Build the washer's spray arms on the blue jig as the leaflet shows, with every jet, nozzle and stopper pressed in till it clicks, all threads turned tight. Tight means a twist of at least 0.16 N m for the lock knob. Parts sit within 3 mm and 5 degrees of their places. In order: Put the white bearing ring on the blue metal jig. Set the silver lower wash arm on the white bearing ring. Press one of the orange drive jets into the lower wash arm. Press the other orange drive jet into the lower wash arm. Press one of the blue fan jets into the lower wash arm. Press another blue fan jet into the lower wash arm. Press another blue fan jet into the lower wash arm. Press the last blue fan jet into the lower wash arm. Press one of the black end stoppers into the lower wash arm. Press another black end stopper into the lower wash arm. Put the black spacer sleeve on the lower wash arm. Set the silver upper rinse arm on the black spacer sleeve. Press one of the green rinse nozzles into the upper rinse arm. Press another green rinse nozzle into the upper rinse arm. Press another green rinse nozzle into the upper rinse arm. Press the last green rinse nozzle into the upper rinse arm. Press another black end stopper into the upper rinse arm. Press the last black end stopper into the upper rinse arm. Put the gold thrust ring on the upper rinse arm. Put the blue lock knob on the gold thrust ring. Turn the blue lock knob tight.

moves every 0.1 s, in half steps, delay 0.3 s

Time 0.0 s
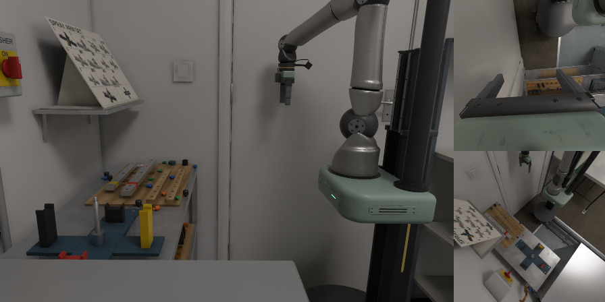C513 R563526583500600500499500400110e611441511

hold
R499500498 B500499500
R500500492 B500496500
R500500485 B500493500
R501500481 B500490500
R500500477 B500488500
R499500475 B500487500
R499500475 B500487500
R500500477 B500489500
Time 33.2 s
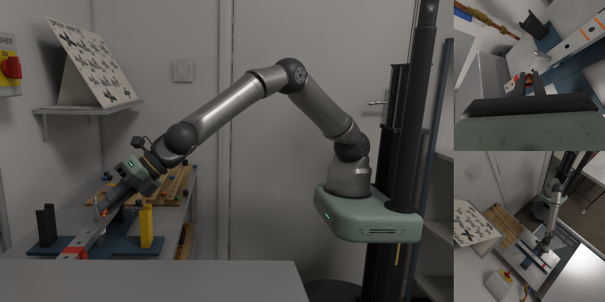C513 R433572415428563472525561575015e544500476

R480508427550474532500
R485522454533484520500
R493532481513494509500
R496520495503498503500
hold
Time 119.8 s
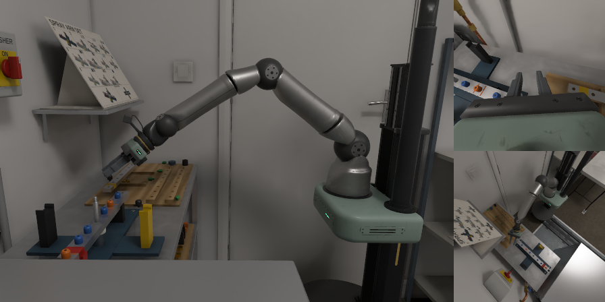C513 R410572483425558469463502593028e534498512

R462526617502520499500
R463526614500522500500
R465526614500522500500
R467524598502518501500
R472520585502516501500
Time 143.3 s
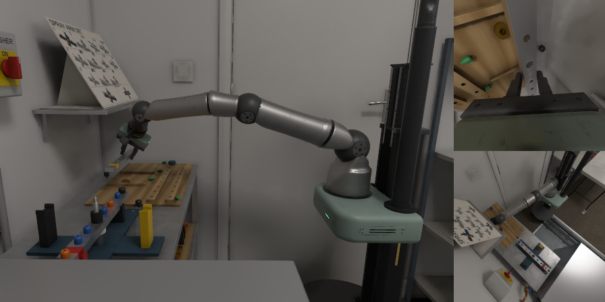C513 R408574553458578547412453500030e521521508

R511488399499468498500
R504490395500464500500
R501490392500462500500
R501490392500464500500
R501490392499464498500
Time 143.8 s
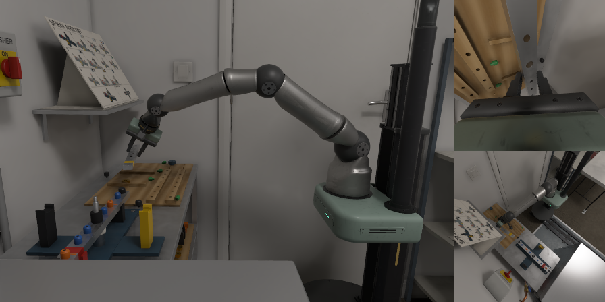C513 R418569537451578539413453484030e534501496

R500488390498462499500
R499490392498462501500
R499490392498462501500
R500490390500462500500
R499490392500462500500
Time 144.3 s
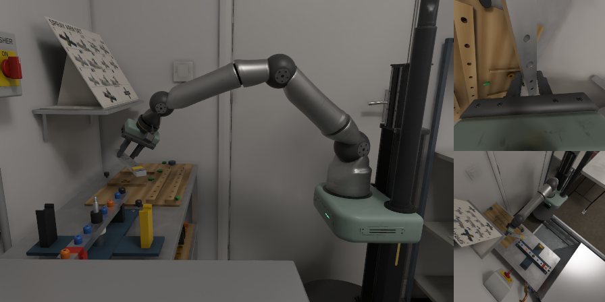C513 R418566503440578517426453452030e540495493

R499490392500462500500
R502490394498464501500
R501490392498464501500
R500490394499464498500
R500490394499464498500
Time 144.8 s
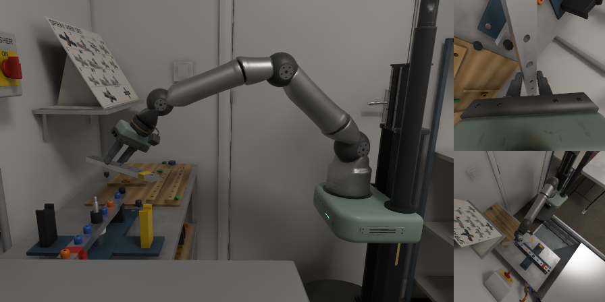C513 R418563473437578495448453428030e541494493

R500490394498464501500
R500490396498462501500
R501492398500464500500
R500500404500468500500
R500510417498472501500
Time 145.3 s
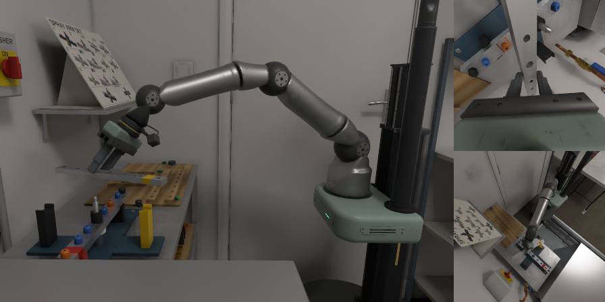C513 R418560443443578473475453415030e535502490

R499522451498482501500
R498528480
R500518494500498500500
hold
hold
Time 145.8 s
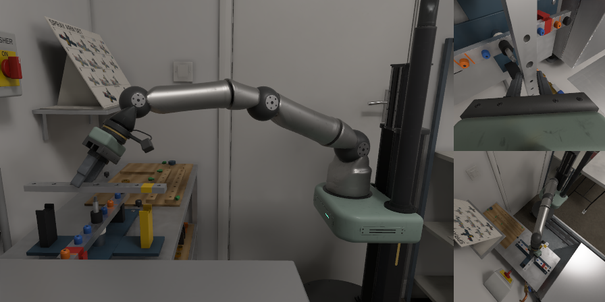C513 R418562421453578459499453412030e528519484

R500500500
hold
R499500502
R494500514
R486500525
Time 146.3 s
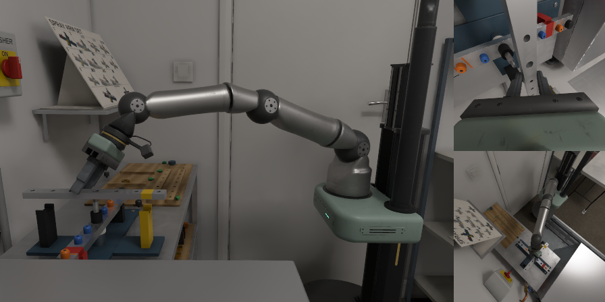C513 R418564420453578458500453412030e528520483

R486506525
R488514518
R494522508
R499526502
R502524499
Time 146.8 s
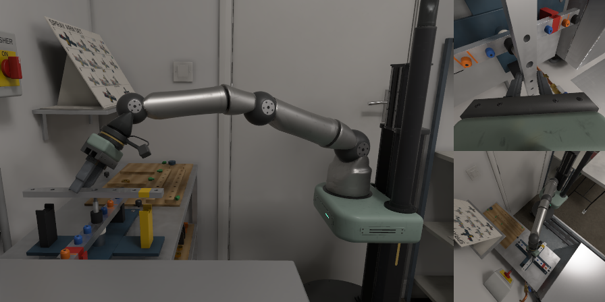C513 R416565424453578458500453412030e526522485

R500520500
R500520500
R500518500
R500516500
R500516500
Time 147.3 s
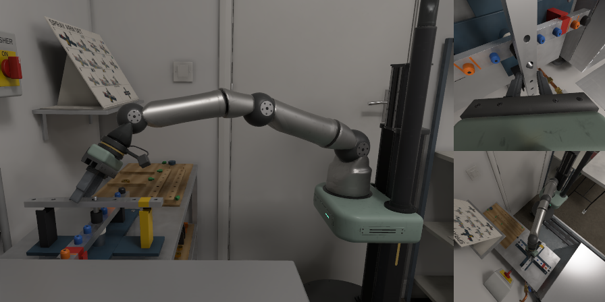C513 R415572425453578458500453412030e525523486

hold
hold
R501502502500500500500
hold
R500502500500500500510
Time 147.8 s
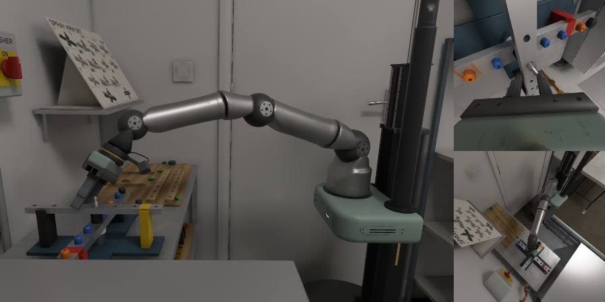C513 R415575425453578458500453412030e525523486

hold
hold
hold
hold
hold
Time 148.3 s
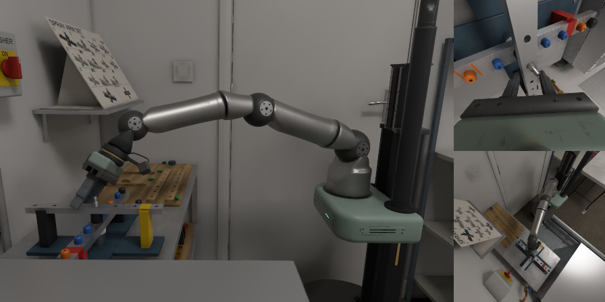C513 R415576425453578458500453412040e525523486

R500480500
R501460502
R508448508
R517446516
R534446532
R551456548
R555464564496510493500
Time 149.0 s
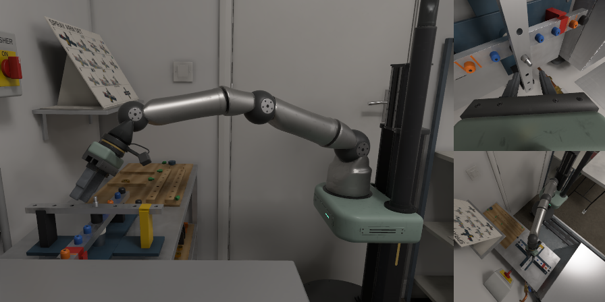C513 R416569425453578458500453412040e526520487

R549476578493522483483
R534496592488536472500
R522510602482550466500
R511524605480558460500
R504528605482564457500
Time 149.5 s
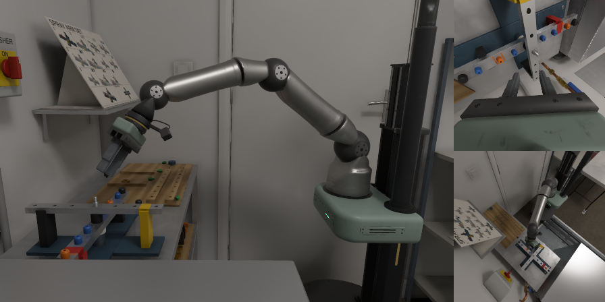C513 R428557440454579460490450414040e538496498

R499536602482568459500
R499536600485568463500
R497536602488570464500
R497534601488570466500
R496534599491572467500
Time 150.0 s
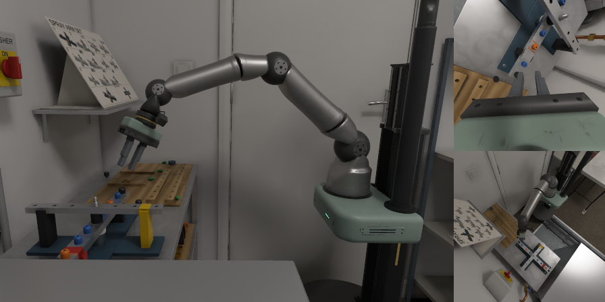C513 R431564469464588468430452446023e539493505

R497536601493574469500
R497536601494574471500
R497536601496574472500
R496536599499576473500
R497536601502576477500
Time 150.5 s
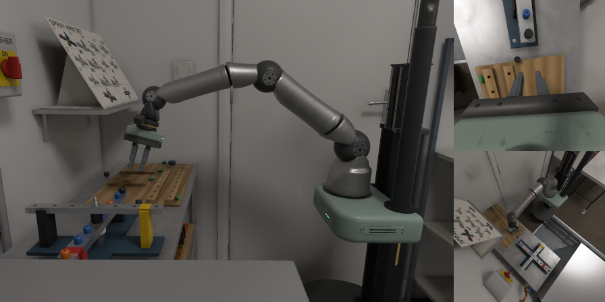C513 R430573497477595480403478511023e533500509

R497536601502576479500
R496536599505576480500
R497532592506570484500
R497528580506562486500
R498522561507548490500
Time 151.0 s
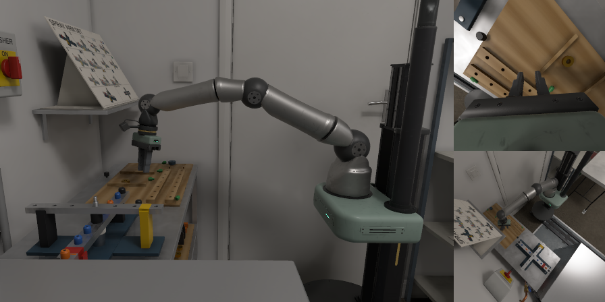C513 R429583525490599491433500574023e524514515

R499518542507532494500
R500506521503516497500
hold
hold
hold
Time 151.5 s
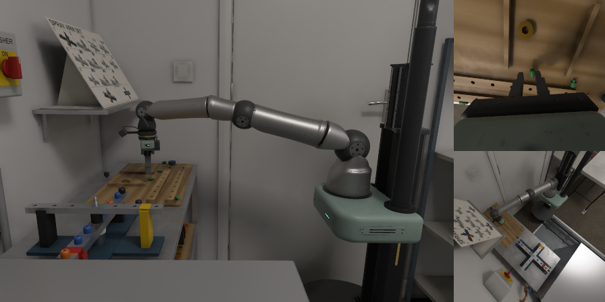C513 R429590544499600500479500598023e518532525

R500514500
R502526501
R502530501
R500526500
R498522501
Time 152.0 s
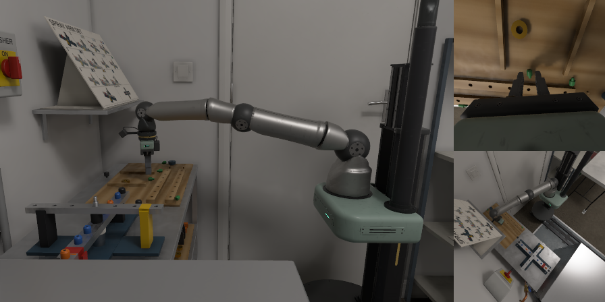C513 R429591545500600500481500598023e517534526

R500518500
hold
R500502500
hold
R500500500500500500477
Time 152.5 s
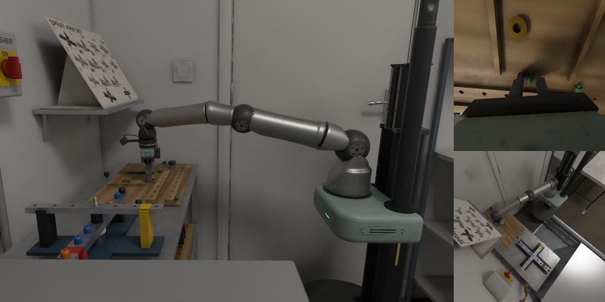C513 R429598545500600500481500598023e517534525

hold
hold
hold
hold
hold
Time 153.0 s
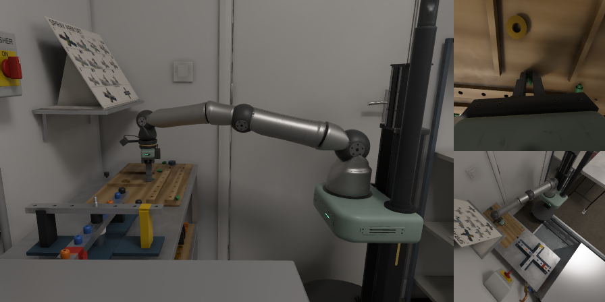C513 R429598545500600500481500598013e517534525

hold
R499478498498500501500
R502458491496496501500
R507454459485484500500
R513462420470472498500
R516468392461462501500
R520472378453458503500
R520472372450456508500
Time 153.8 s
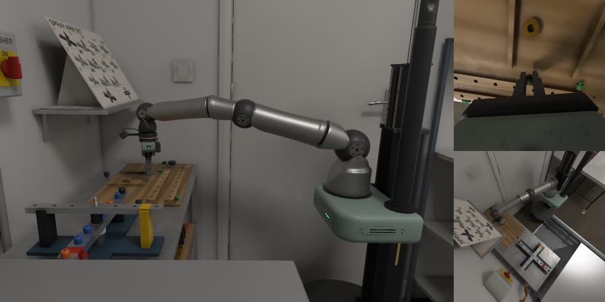C513 R430592541500600495476505597013e518530525

R520472372449456512500
R522472369448458515500
R520474370449462516500
R520474372448464523500
R519474374449468525500
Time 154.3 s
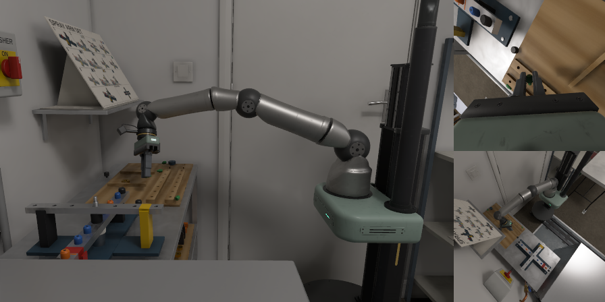C513 R435583509505589455440539570013e521521522

R519472374447470527500
R519474374448474531500
R519474374449478533500
R519474374449480533500
R518476377447484533500
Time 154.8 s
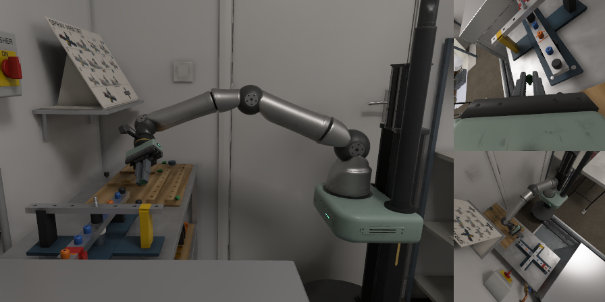C513 R441575470511556418412544519013e522518521

R519478383450488535500
R515478396457494531500
R513482413463498525500
R509488437472498520500
R507492459481500514500
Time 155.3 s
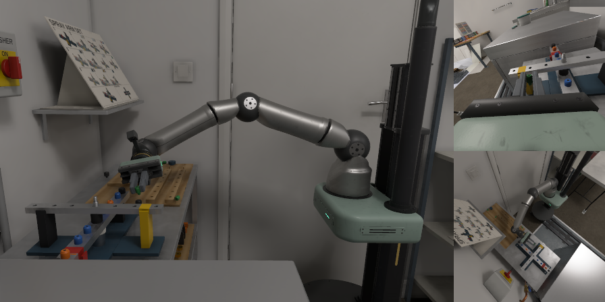C513 R447568436513517402402515489013e520524518

R502496479490500507500
hold
hold
hold
R500510500
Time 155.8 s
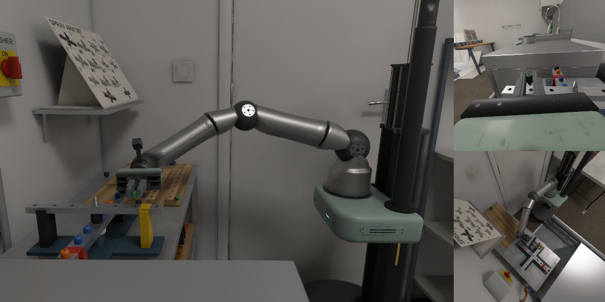C513 R449566423513500401401499487013e518531515

R500520500
R500520500
R500514500
R500514500501500498500
R501518502
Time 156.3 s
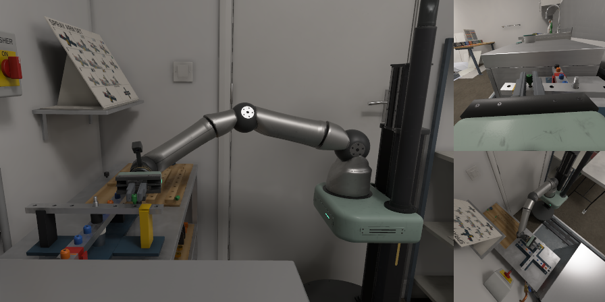C513 R448568423513500401401499487013e517532514

R502522501
R502526501503500497500
R502524501
hold
hold
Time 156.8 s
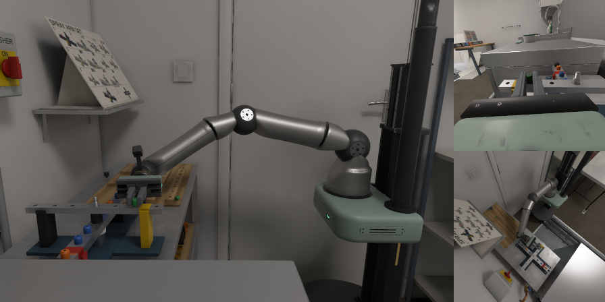C513 R449571423513499401401500487013e517534514

R500508500504498501500
R500500500502498501510
R500498500
hold
hold
hold
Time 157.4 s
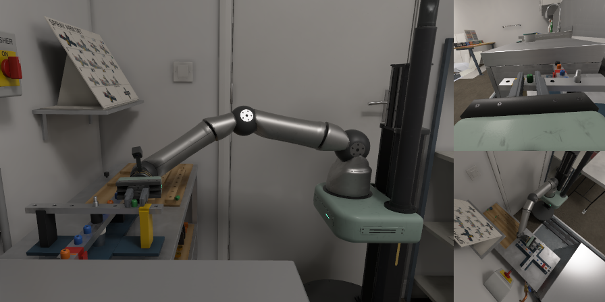C513 R448571423514499401401500486023e517535514

R500480500
R499462504501502502500
R499462525502506514500
R496476553505512526500e518440536
R492494581509518539500
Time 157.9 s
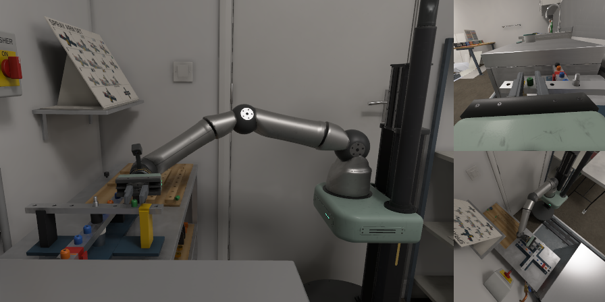C513 R448568423513500401401500487023e517534514

R491510602512522551497
R490518613514522556500
R490518615518520557500
R489520615522518556500
R489520615526518555500
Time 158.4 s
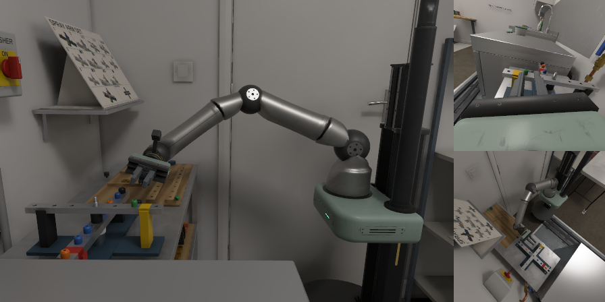C513 R447565440499507400404471499020e523518527

R489520615528516555500
R489518615530514554500
R489520617533514553500
R489520617537514552500
R489520615539512551500
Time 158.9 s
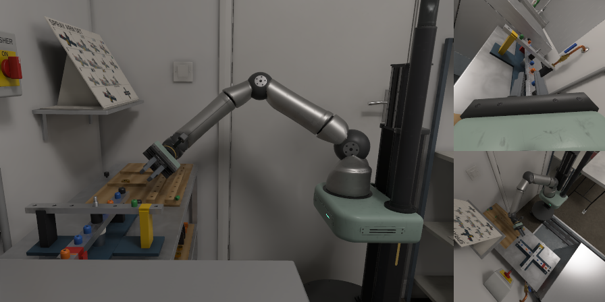C513 R444570473473520406433425503020e532507544

R489520615543510548500
R490520619546510547500
R489520617548508545500
R490518619549506542500
R490520619551506540500
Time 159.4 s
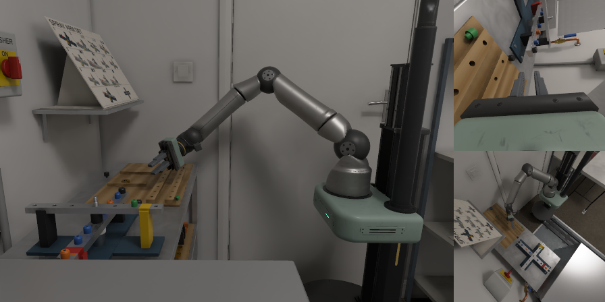C513 R440576509447533422480406473020e542502557

R488520620554506537500
R488522620557504534500
R490520619559504531500e518506526
R489518617558504529500e515510525
R489516603552502523500e513514525
